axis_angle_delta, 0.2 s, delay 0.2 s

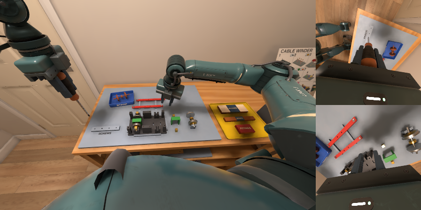R 449 -183 119, 18 3 -98, -59 -80 -13, 30. L 455 169 277, -1 0 -100, 99 -16 0, 29. Base. Head -18 47. Camera 105 -25 498, 65 -21 -73, -31 -95 0

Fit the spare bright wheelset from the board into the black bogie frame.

right position: -6.3 -8.5 -1.1; rotation: -0.17 0.41 0.90 18.8
left position: 0.0 0.0 0.0; rotation: -0.21 -0.18 0.96 0.1; gripper: 0.0
base: 0.0 0.0 0.0
head: 0.1 0.0
